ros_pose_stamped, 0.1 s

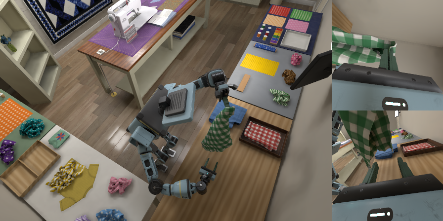R 581 -130 220, -1 100 -10, 100 1 0, 54. L 550 15 704, 59 -80 -11, -1 -14 99, 2. Base. Camera 602 -644 1576, -33 46 -82, 87 49 -8
right_pose: {position: {x: 0.5814, y: -0.1302, z: 0.2202}, orientation: {x: -0.522, y: -0.526, z: -0.473, w: 0.478}}
right_gripper: {position: 0.0542}
left_pose: {position: {x: 0.5501, y: 0.0149, z: 0.7040}, orientation: {x: 0.718, y: 0.200, z: 0.235, w: 0.624}}
left_gripper: {position: 0.0019}
base: {forward: 0.0000, left: 0.0000, turn_left: 0.000}

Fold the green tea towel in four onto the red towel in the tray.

right_pose: {position: {x: 0.5929, y: -0.1263, z: 0.2192}, orientation: {x: -0.498, y: -0.535, z: -0.464, w: 0.500}}
left_pose: {position: {x: 0.5458, y: 0.0092, z: 0.7050}, orientation: {x: 0.719, y: 0.189, z: 0.226, w: 0.629}}
left_gripper: {position: 0.0000}
base: {forward: 0.0002, left: -0.0002, turn_left: 0.000}
